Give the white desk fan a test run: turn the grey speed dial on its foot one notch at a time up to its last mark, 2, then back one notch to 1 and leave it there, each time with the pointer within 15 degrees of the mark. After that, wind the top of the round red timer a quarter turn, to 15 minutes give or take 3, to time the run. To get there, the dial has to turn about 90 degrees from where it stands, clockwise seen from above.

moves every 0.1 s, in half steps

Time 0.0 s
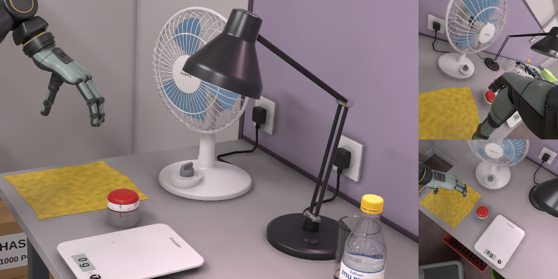C520 R437611583500600500597500474096t515488623i521606624m504606625r487607622e397571568

R501498498
Rm500498500
Ri498500500m500481499r500489501
Ri496500500m500456485r500458494
Ri495500500m502445462r502437467
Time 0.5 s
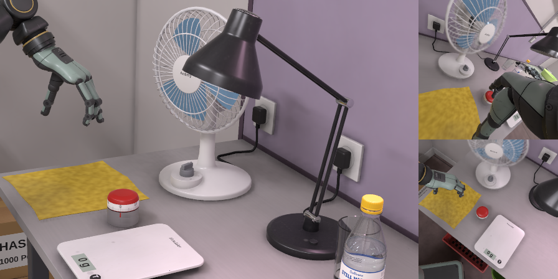C520 R437611583500600500597500474086t515488623i518605624m504572617r487577620e397571568

Rm502459456r503450448
Ri498500500m502483469r502478458
Rr501496479
Rm500499494r500499493
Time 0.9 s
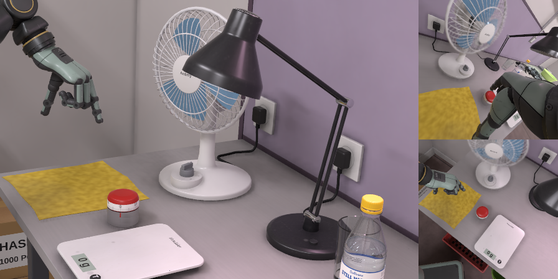C520 R437611583500600500597500474072t515488623i516605624m506544578r490540571e397571568

Ri499500500m500500496r500500495
R515502497504498500500t500503501i500496501
R534510495511492501500t500507501i500493501r500501498
R565520495519484503500t500510501i500491501
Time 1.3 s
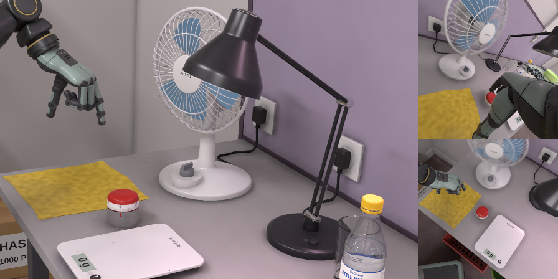C520 R439612583500600502597501475066t515491624i515601625m506544575r490540567e398571567

R592530495525478504500t500511500i500490500
R613536494531474505500t500510500i500490500
R622540495533472506500t500510500i500490500
R622540495536470505500t500511500i500490500
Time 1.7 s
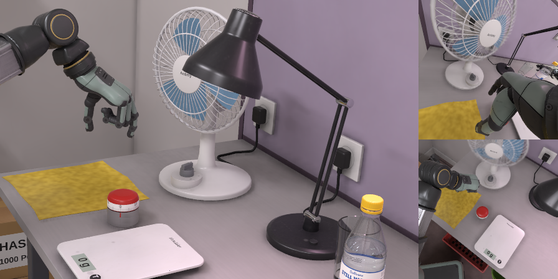C520 R459619584494598520599508493044t515506624i515586625m506544575r490540566e414576557

R619540495536470505500t500511500i500489500
R615538495537470503500t500510500i500495500
R609538497535472502500t500503500i500495500
R604540499534472504500t500502500
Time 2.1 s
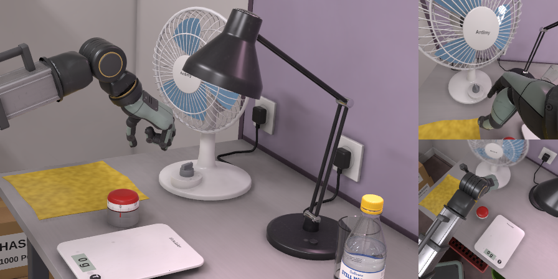C520 R478626584486591538599510512030t515515624i515578625m506544575r490540566e435583546

R597540500536472505500t500501500i500497500
R591538501536472505500t501512498i501487498m500500497r500500498
R584536502536472505500t500501500i499500500m500500499r500499500
R576534505534470504500i499503500r500500501
